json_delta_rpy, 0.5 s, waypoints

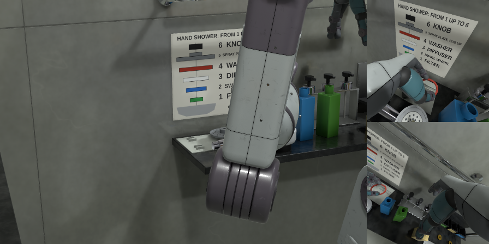R 529 -278 272, 0 0 -100, 100 0 0, 119, tips 21 -14 152, 30 130 154, 6 130 155. L 580 -44 93, 40 -58 -71, -83 -56 0, 27, tips 22 -26 153, 22 -91 155, 9 -56 79. Camera -813 755 532, 89 -36 -29, -38 -92 -2

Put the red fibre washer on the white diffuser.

{"right": {"position": {"x": -0.5, "y": -0.1, "z": 0.1}, "rotation": {"roll": -0.1, "pitch": 0.0, "yaw": 0.0}}, "left": {"position": {"x": -88.3, "y": 3.0, "z": 26.1}, "rotation": {"roll": 0.0, "pitch": 0.0, "yaw": 1.1}, "grip": 0.10, "thumb": {"thumb_x": 0.2, "thumb_y": -8.0, "thumb_z": -1.3}, "index": {"index_x": 1.0, "index_y": 7.4, "index_z": -1.3}, "middle": {"middle_x": 0.0, "middle_y": -0.3, "middle_z": 0.0}}}
